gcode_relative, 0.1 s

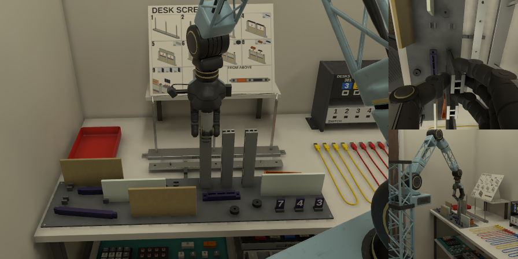R 687 5 198, 8 -3 -100, 90 -43 9, 16, tips 0 -15 175, 30 7 174, 0 24 179, -30 7 174. Base. Camera -116 449 761, 76 -39 -52, -46 -89 -1

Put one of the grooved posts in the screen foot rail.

G91 G1 X1.5 Y0.0 Z13.6 A0.0 B0.0 C0.0 S0.9
M100 (thumb) 0.0 -0.9 0.0
M100 (index) 0.0 1.5 0.0
M100 (middle) 0.0 2.0 1.0
